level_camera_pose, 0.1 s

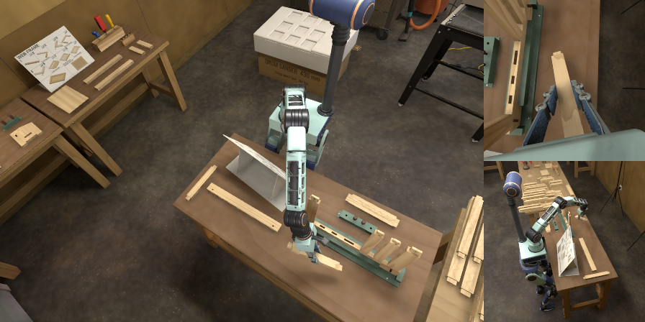R 176 1208 311, 32 92 -23, -29 -13 -95, 33. Base. Camera 1353, -9 83 55, 99 11 0
R544802328532592477471487405033 B500500500

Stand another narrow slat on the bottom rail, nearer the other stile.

R550795334519596482488484402000
